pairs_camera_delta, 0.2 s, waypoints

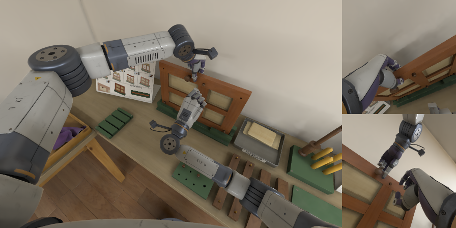R 108 -65 599, 55 -43 72, 16 -79 -59, 11, tips 17 28 106, 18 66 108, 6 44 73, -10 40 65, -21 39 58. L 115 -162 639, 10 63 77, -54 68 -49, 19, tips 12 -33 125, 23 -66 128, 4 -66 129, -10 -40 66, -22 -39 59. Base. Head 4 50. Camera 697, 0 -64 -77

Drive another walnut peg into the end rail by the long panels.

R: position x=-12 y=+38 z=-6 rotation rx=-8.0 ry=-4.2 rz=+3.5 thumb thumb_x=+0 thumb_y=-1 thumb_z=+0 index index_x=+0 index_y=+1 index_z=+0 middle middle_x=+0 middle_y=+0 middle_z=+1 ring ring_x=+0 ring_y=+0 ring_z=+1 little little_x=+0 little_y=+1 little_z=+1 | L: position x=+1 y=+1 z=+1 rotation rx=-0.1 ry=-0.1 rz=-0.1 grip=-14 thumb thumb_x=+5 thumb_y=-19 thumb_z=-6 index index_x=-1 index_y=+10 index_z=-2 middle middle_x=+0 middle_y=+11 middle_z=-4 ring ring_x=+0 ring_y=+0 ring_z=+0 little little_x=+0 little_y=+1 little_z=+0 | base forward=+0 left=+0 turn_left=+0.0
